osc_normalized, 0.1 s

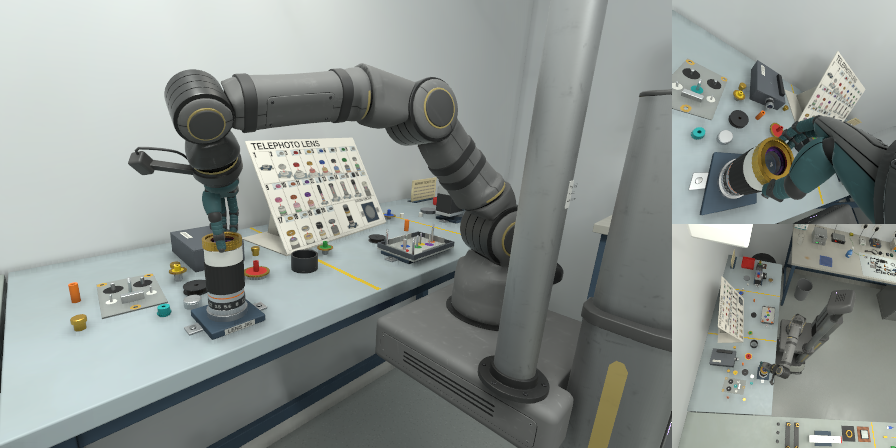R 292 411 140, 0 0 -100, 79 -62 0, 50, tips 8 7 104, 22 71 105, 6 70 105. Base. Camera -223 625 314, 73 -63 -27, -65 -76 2

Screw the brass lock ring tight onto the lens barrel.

[-0.001, 0.003, 0.000, 0.000, 0.000, 0.000, -0.27, -0.001, -0.006, 0.000, 0.002, 0.009, 0.000, 0.000, 0.008, 0.000, 0.000, 0.000, 0.000]
